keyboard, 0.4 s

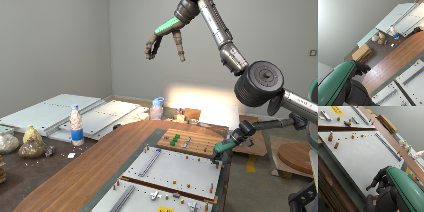R 316 655 1012, -2 100 0, -100 -2 1, 9, tips 17 30 106, 17 65 109, 7 44 74, -10 40 66, -22 39 59. L 30 116 850, 0 100 0, 90 0 -44, 96, tips 15 12 123, 21 -106 124, 4 -106 125, -13 -107 122, -28 -104 102. Base. Camera 884, 1 33 94, 100 -2 0

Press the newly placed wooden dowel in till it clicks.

R> a2 r13 z5 index 0 -2 -1
